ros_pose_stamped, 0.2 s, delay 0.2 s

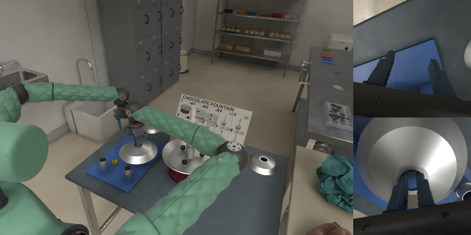R 692 96 122, -1 -1 -100, -60 -80 1, 15. L 838 292 80, -4 -5 -100, 82 -57 0, 54. Base. Camera -51 -490 885, 76 37 -54, 46 -89 3
right_pose: {position: {x: 0.6919, y: 0.0963, z: 0.1218}, orientation: {x: 0.949, y: -0.314, z: -0.001, w: 0.006}}
right_gripper: {position: 0.0146}
left_pose: {position: {x: 0.8380, y: 0.2924, z: 0.0796}, orientation: {x: 0.886, y: 0.463, z: -0.031, w: 0.014}}
left_gripper: {position: 0.0541}
base: {forward: 0.0000, left: 0.0000, turn_left: 0.000}

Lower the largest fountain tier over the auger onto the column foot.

right_pose: {position: {x: 0.6949, y: 0.0976, z: 0.0693}, orientation: {x: 0.949, y: -0.316, z: 0.000, w: 0.004}}
right_gripper: {position: 0.0200}
left_pose: {position: {x: 0.8379, y: 0.2923, z: 0.0796}, orientation: {x: 0.886, y: 0.463, z: -0.032, w: 0.014}}
base: {forward: 0.0001, left: 0.0000, turn_left: 0.000}
